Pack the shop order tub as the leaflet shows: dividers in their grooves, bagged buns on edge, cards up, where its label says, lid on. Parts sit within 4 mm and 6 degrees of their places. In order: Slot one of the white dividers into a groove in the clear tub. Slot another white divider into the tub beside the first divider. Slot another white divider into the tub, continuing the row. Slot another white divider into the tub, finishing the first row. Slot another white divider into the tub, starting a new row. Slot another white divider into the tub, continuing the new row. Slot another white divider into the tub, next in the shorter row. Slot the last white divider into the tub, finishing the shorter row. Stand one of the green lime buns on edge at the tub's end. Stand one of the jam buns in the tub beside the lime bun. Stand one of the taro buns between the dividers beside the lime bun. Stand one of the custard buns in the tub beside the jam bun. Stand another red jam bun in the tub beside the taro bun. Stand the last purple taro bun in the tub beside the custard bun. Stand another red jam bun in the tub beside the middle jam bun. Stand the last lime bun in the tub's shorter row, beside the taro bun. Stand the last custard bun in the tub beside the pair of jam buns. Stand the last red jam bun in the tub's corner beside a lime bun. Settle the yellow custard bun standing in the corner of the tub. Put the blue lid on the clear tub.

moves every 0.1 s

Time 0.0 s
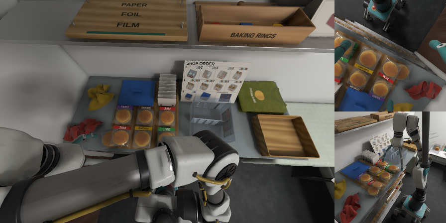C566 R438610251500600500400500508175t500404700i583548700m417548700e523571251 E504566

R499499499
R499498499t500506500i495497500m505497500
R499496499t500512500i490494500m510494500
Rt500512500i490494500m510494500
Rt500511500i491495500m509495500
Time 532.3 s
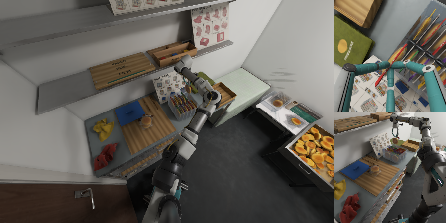C556 R553691456525595519418531452003t500492699i505505698m494505699e564627353 E432556

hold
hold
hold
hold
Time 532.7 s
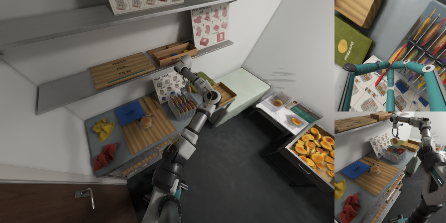C556 R553691456525595519418531452003t500492699i505505698m494505699e564627353 E432556

R500500498
R500502498500499500500
R501503497500498500500
R501503497
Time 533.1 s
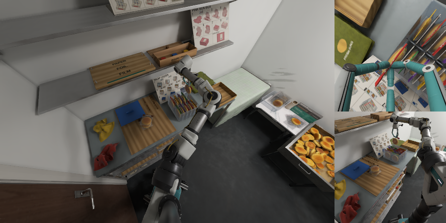C556 R553692456525595519419531451003t500492699i505505698m494505699e564627352 E432556

R501503496499498500500
R500505496
R499512497
R499522498500499500500
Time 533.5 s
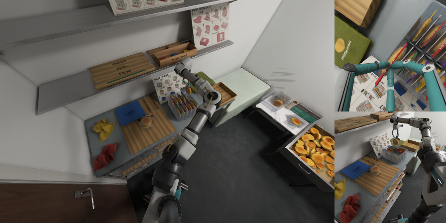C556 R554695455525595518419531449003t500492699i505505698m494505699e564628352 E432556

R500533498
R500541498
R500545498
R500545499
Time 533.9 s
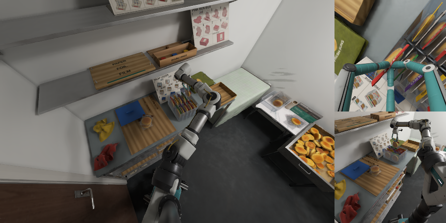C556 R554710455525595518420531449003t500492699i506505698m494505699e565630353 E432556

R501543499
R501540500
R501535500
R500530500
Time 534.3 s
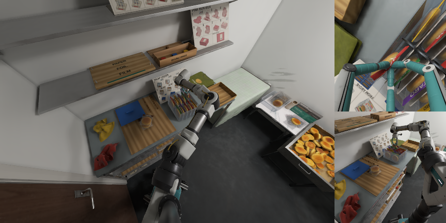C556 R554723456525595518420531449003t500493699i506505698m494505699e564633355 E432556

R499521500
R499513500
R498508500
R497505500
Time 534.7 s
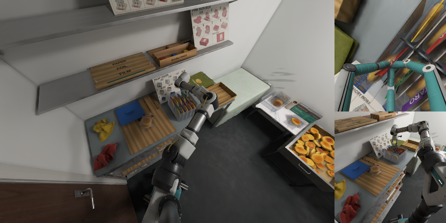C556 R554728456525595518420531449003t500493699i506506699m494505699e563634356 E432556

R497503500
R497502500
hold
hold
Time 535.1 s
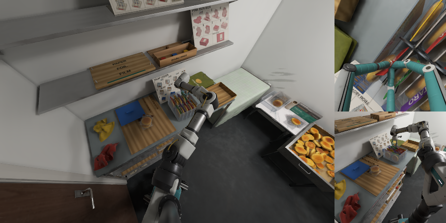C556 R554729455525595518420531449003t500493699i506506699m494505699e563634356 E432556

hold
hold
hold
hold
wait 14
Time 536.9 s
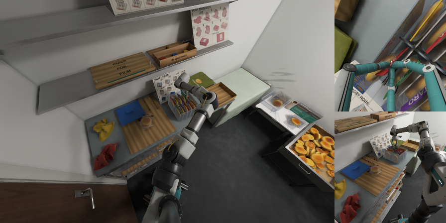C556 R554729456525595518420531449003t500493699i506506699m494506699e563634356 E432556

hold
hold
hold
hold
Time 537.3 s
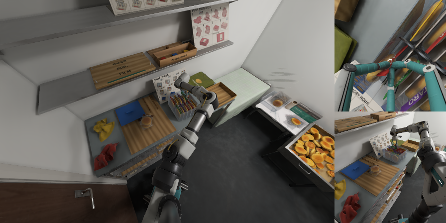C556 R554729456525595518420531449003t500493699i507506699m494505699e563634356 E432556

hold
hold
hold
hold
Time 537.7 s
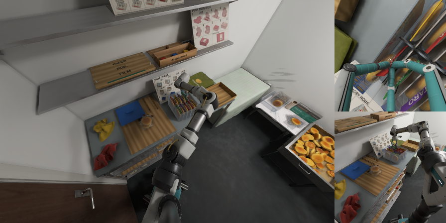C556 R554729456525595518420531449003t500493699i507506699m494506699e563634356 E432556

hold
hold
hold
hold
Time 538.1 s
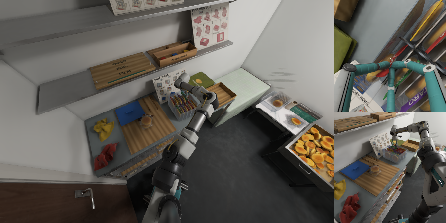C556 R554729456525595518420531449003t500493699i506507699m494505699e563634356 E432556

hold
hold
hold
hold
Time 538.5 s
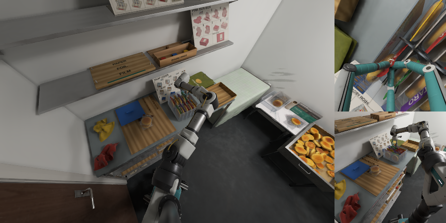C556 R554729456525595518420531449003t500493699i506506698m493505699e563634356 E432556

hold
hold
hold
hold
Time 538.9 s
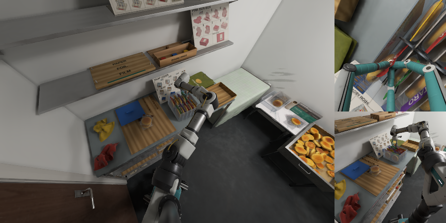C556 R554729456525595518420531449003t500493699i506506698m494505699e563634356 E432556

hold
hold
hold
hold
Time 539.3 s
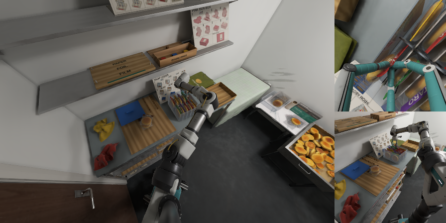C556 R554729456525595518420531449004t500493699i506506699m493506699e563634356 E432556

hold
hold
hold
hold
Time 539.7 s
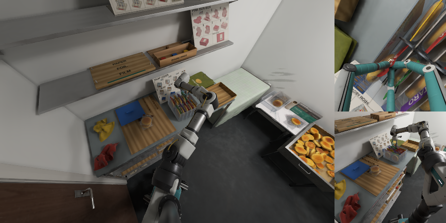C556 R554729456525595518420531449003t500493699i506506698m494506699e563634356 E432556

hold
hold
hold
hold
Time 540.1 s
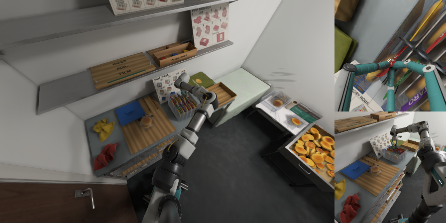C556 R554729456525595518420531449003t500493699i506506698m494506699e563634356 E432556

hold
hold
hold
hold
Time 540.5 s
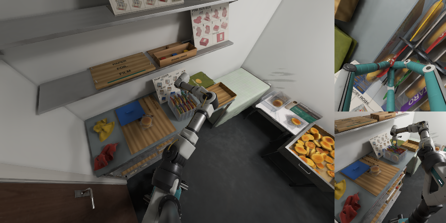C556 R554729456525595518420531449004t500493699i506506698m493506699e563634356 E432556

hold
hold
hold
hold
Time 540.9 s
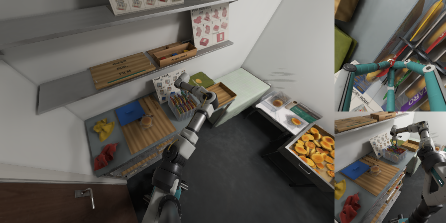C556 R554729456525595518420531449003t500493699i506506699m494505699e563634356 E432556

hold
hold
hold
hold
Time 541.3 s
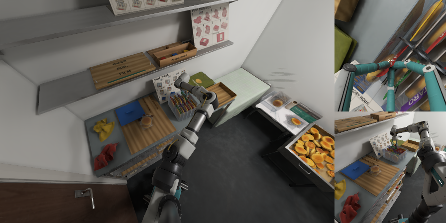C556 R554729456525595518420531449004t500493699i506506698m493506699e563634356 E432556

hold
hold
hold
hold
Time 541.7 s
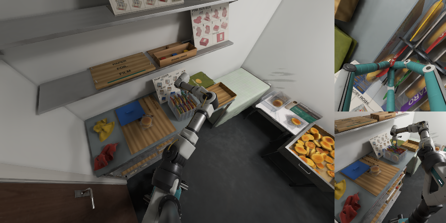C556 R554729456525595518420531449003t500493699i506506698m493506699e563634356 E432556

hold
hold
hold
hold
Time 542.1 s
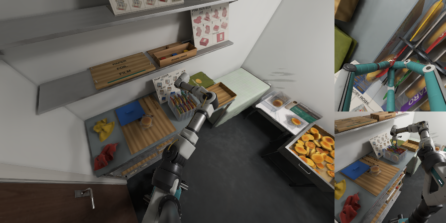C556 R554729456525595518420531449003t500493699i506506698m493506699e563634356 E432556

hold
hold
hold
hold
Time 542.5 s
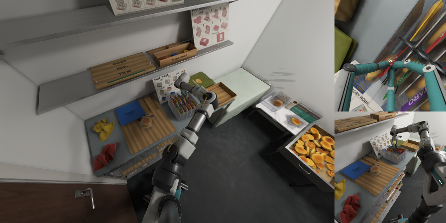C556 R554729456525595518420531449003t500493699i506506698m493506699e563634356 E432556

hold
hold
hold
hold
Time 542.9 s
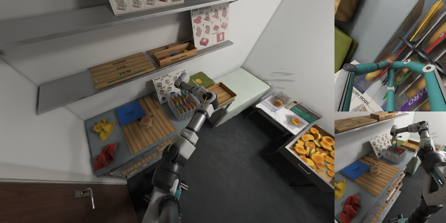C556 R554729456525595518420531449004t500493699i506506698m493506699e563634356 E432556

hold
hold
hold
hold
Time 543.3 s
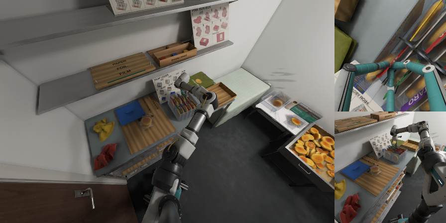C556 R554729456525595518420531449003t500493699i504506698m493505699e563634356 E432556

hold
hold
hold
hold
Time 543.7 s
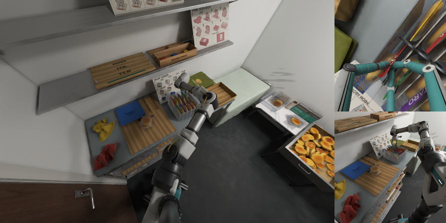C556 R554729456525595518420531449004t500493699i506506698m493506699e563634356 E432556

Rm502497499
hold
R499494500t500503499i498496499m502496499
R499487500t500504499i497496499
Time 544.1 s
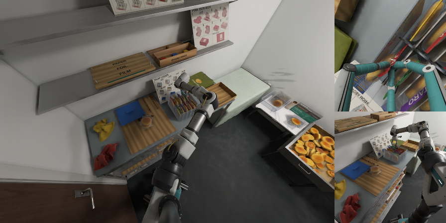C556 R554729456525595518420531449003t500493699i506506699m495506699e563634356 E432556

R499479500m502496499
R499474500
R499472500i498496499m501496499
R499470500t500503499i499496499m501497499
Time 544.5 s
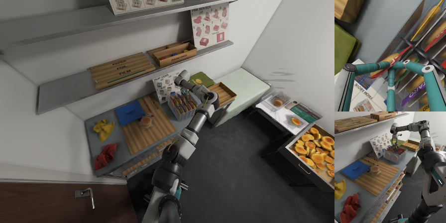C556 R554722455525595519420531449002t500493699i505506699m495506699e564632355 E432556

R499467500i500497499m500497499
R499461500t500502500i500498500
R500457499i501498500m499498500
R500455499t500504499i499497499m501498499
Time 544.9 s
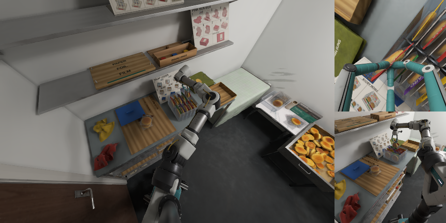C556 R554710456524595519420531449002t500492700i505506699m494504698e565630353 E432556

R500455498t500503499m501499500
R500456498i500498500
R500459498t500502499m500499500
R500464498i501498500m500499500
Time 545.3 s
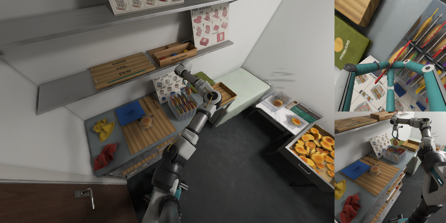C556 R554696455524595519420531449002t500493699i506506699m494504699e565627352 E432556

R500473498
R500484498t500501500
Rm499500501
hold
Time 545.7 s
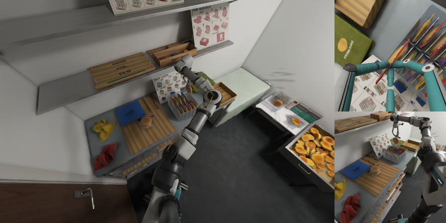C556 R554689455525595519420531449002t500492700i507505699m494504699e564626352 E432556

Ri500499500m499500500
hold
hold
hold
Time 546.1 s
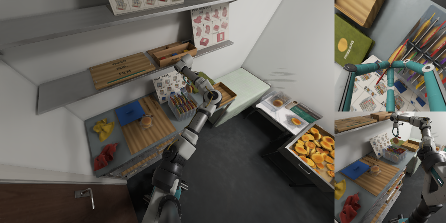C556 R554689455525595519420531449003t500493700i507505699m494504699e564626352 E432556

hold
hold
hold
hold
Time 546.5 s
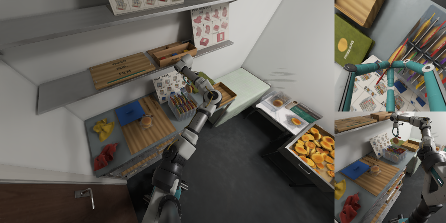C556 R554689455525595519420531449003t500493700i507505699m494504699e564626352 E432556

hold
hold
hold
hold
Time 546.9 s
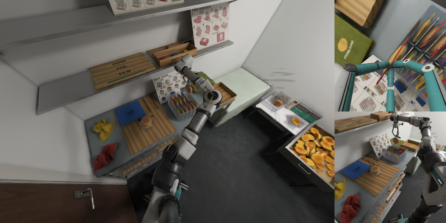C556 R554689455525595519420531449003t500493700i507505699m494505699e564626352 E432556

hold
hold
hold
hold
